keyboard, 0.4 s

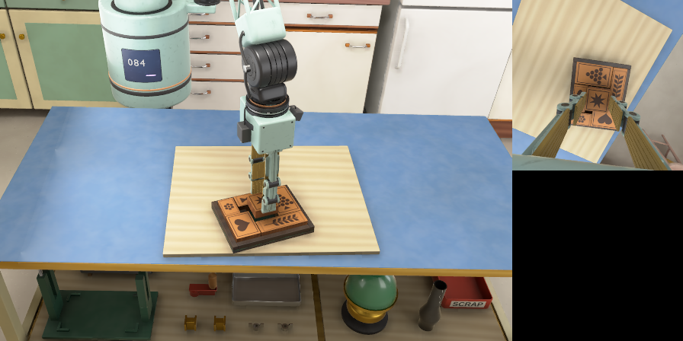R 41 828 963, 0 100 0, 36 0 -93, 57. Camera 924, 2 62 79, 100 -3 0

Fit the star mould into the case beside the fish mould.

> f9 x10
